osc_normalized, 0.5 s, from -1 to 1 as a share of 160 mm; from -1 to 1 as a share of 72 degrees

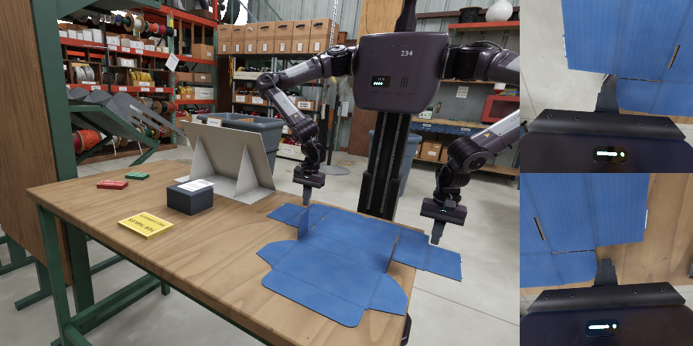R 327 -190 12, 0 0 -100, 1 -100 0, 0. L 325 243 8, 0 0 -100, 1 -100 0, 0. Base. Camera 1289 202 427, -81 -51 -29, -55 83 6

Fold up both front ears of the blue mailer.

[-0.001, 0.066, -0.001, 0.000, 0.000, 0.000, 1.00, -0.002, -0.070, 0.004, 0.000, 0.000, 0.000, 1.00, 0.000, 0.000, 0.000]
